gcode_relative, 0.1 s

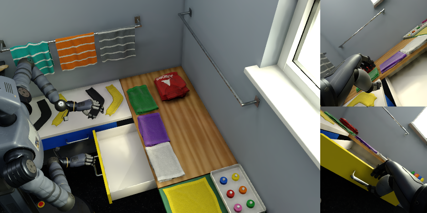R 331 80 760, 54 2 -84, 84 -1 54, 29, tips 15 25 124, 21 68 125, 4 70 125, -12 69 122, -27 71 110. L 445 275 952, 60 -11 -79, -78 14 -61, 50, tips 15 -14 124, 21 -79 125, 4 -79 125, -12 -80 122, -27 -82 109. Base. Camera 401 -1091 2397, 21 66 -73, 95 -31 -1

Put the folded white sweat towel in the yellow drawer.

T1 G91 G1 X-0.2 Y-0.1 Z3.9 A-0.1 B0.6 C0.0 S28.1
T2 G91 G1 X0.0 Y0.0 Z0.0 A0.0 B0.0 C0.0 S50.0
